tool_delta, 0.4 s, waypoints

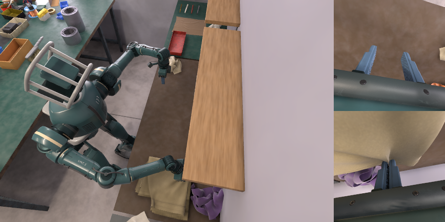R 131 1094 240, 57 81 -11, 18 0 98, 2. L -18 927 825, 1 100 0, 18 0 98, 50. Base. Camera 1929, 0 85 53, 100 0 0

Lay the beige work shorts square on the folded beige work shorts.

R502505502499501500501 L500500500 B500500500
